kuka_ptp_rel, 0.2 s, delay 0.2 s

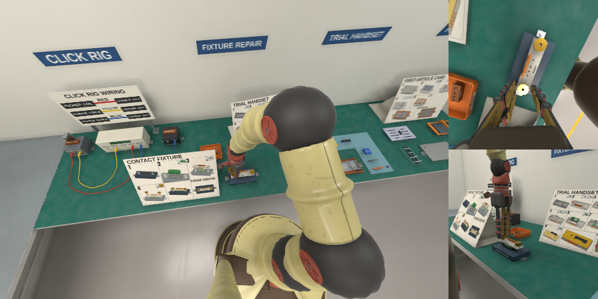R joints -29 7 43 108 1 21 79, 394 202 78, -1 0 -100, -78 -63 1, 36. Torso joints 265. Base. Camera 42 204 939, 49 7 -87, 15 -99 0

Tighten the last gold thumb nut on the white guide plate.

PTP_REL {A1 -0.03, A2 0.00, A3 -0.01, A4 -0.04, A5 -0.16, A6 0.10, A7 -5.03}
GRIP(36.2)
